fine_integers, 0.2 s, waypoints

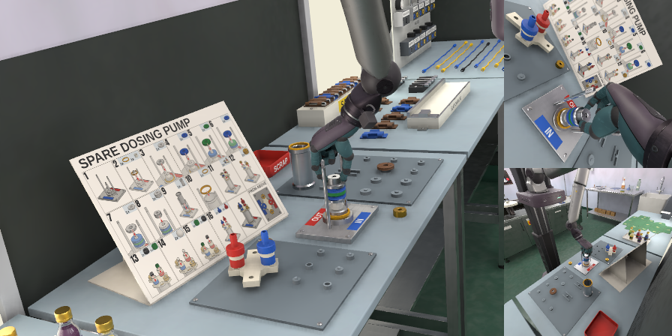R 489 4 910, 6 -19 -98, 95 32 -1, 12, tips 14 26 124, 16 63 125, 6 44 66, -9 40 58, -21 39 53. Base. Camera -12 1119 1369, 50 -80 -32, -86 -49 -13
48893,405,91013,17354,24236,-1780,1219,1370,2627,12426,1578,6313,12507,617,4379,6632,-934,3974,5822,-2083,3915,5300,0,0,0

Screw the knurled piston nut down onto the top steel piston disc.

48724,411,90999,22180,19196,-3354,0,1656,4127,12080,1720,5204,12191,615,4379,6404,-1039,4080,5691,-2080,4015,5160,11,8,-3
